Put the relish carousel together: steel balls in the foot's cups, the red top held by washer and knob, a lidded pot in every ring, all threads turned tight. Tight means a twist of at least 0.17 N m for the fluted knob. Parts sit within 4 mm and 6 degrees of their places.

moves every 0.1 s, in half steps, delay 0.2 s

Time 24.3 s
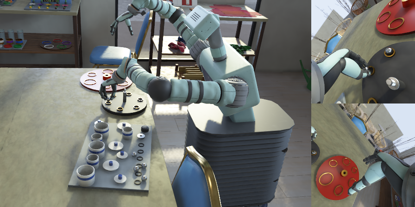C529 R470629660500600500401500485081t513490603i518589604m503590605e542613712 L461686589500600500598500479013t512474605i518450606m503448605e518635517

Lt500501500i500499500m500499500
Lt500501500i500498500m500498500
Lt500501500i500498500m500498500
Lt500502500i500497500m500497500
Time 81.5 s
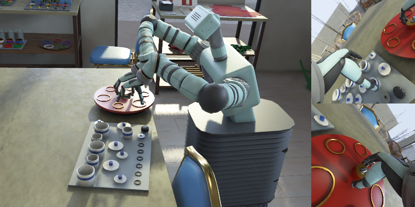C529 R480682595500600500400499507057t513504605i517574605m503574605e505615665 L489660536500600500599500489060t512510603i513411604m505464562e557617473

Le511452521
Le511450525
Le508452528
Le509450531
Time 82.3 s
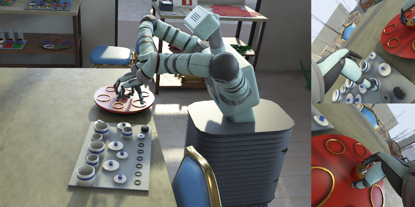C529 R479681595499600500400499507057t513504605i517574605m503574605e505615665 L488660536500600500599500489060t512510603i513411604m505464562e564595483

hold
R502470501 L512514491500506500500t500494501i499502501
R501440505 L522528483500514500500t500489498i499508501e504542463
R502420520500496500500 L524530479500522500500t501486493i500511497e506556452
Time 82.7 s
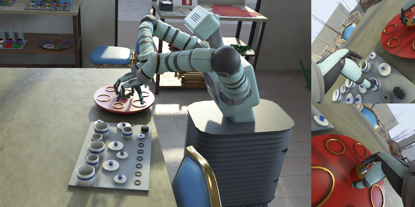C529 R479681595500600500400500507057t513504605i517574605m503574605e505615665 L488660536500600500599500489060t512510603i513411604m505464562e565592485

R498414538500492500500 L521530480500530500500t500486487i500512491e508556456
R493424566500490500500 L519526484500532500500t500489489i500508488e511550462
R488444589500486500500 L518524485500532500500t500496494i500508489e511546470
R487464602500484500500 L517522487500532500500t501497498i500503494e510542476
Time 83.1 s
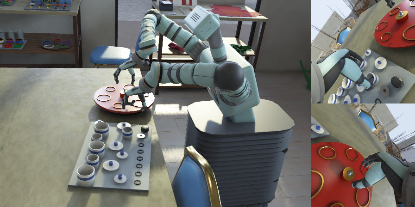C529 R479666599499600500400499504057t513504605i517574605m503574605e510608673 L493667531500600500596500473037t513494597i513425602m505464562e568603476

R487478607500484500500 L516522489500532500500i500503497e508536479
R486486608501484498500 L515522486500532500500i500502499
R487490607501486498500 L517522484500532500500t500499499
R489492608500486500500 L519526484500534500500
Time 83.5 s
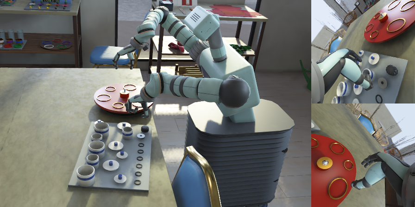C529 R475657621499600499400499492057t513504605i517574605m503574605e522610695 L496673528500600500587500450029t513489591i513432592m505464562e571612469

R487490607502486501500 L519530484498532499500
R487494602502490501500 L515530486498524499500
R489502592500492500500 L512528488500514500500
R493514561 L508516495500506500500
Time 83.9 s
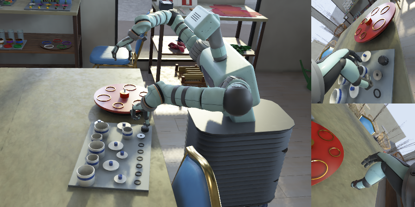C529 R472655645500600499402499480057t513504605i517574605m503574605e538617711 L500679525500600500572500430027t513488591i513433591m505464562e574617467

R498522531503498499500
R500516512 L503498499
hold
hold
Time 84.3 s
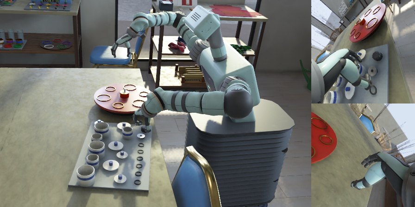C529 R469659659500600499403500476057t513504605i517574605m503574605e546620717 L501683523500600500567500425027t513488591i513433591m505464562e574618466

hold
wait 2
R501496498 L502498501
hold
hold
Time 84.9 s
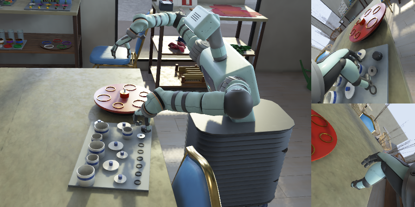C529 R469660660500600500403500476057t513504605i517574605m503574605e546620717 L501683523500600500567500426027t513488591i513433591m505464562e574618466

hold
L502522501
L502546501
L502546501
L503534499
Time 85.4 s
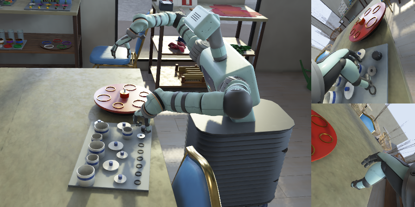C529 R469659659500600500403500476057t513504605i517574605m503574605e546620717 L501686523500600500567500426027t513488591i513433591m505464562e573619466

L503516499
hold
L502498501
Lt500497500i500503500
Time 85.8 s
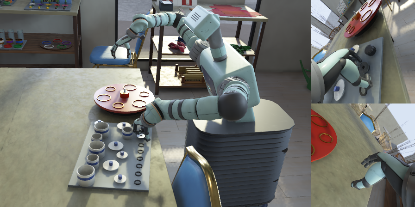C529 R469660659500600500403500476057t513504605i517574605m503574605e546620717 L501694523500600500567500426027t513488591i513433591m505464562e571621466

Lt501495500i501505500
Li501505500
Li500505500
Li500505500
Lt500499500i501505500
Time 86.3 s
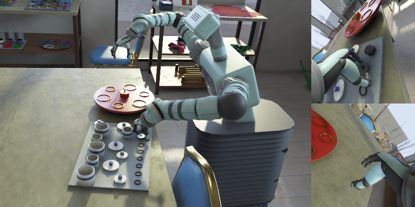C529 R469660659500600500403500476057t513504605i517574605m503574605e546620717 L501694523500600500567500426021t514484591i514438591m505464562e570621466

Lt500498500i501505500
Lt499500500i500501500
Lt500497499i500502499m500500498
Lm500500497
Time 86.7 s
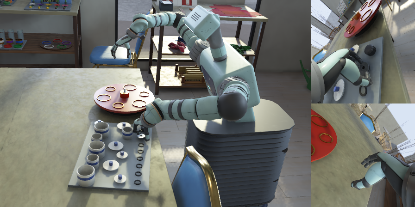C529 R469660659500600500403500476057t513504605i517574605m503574605e546620717 L501694523500600500567500426017t514483591i514443592m505464562e570621466

Lt501495499i501504499
Lt500496499i501505498m500500497
hold
Lm500500497
